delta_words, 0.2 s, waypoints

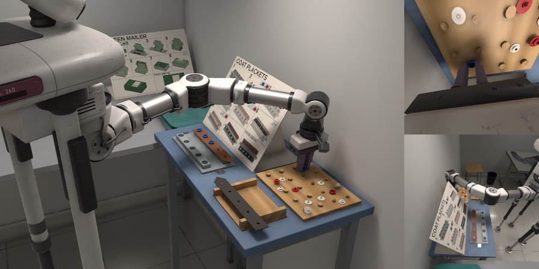R 312 716 1159, -5 99 12, -89 1 -46, 17. Camera 741, 0 46 89, 100 1 0

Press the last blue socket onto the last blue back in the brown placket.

R up 6 close 17
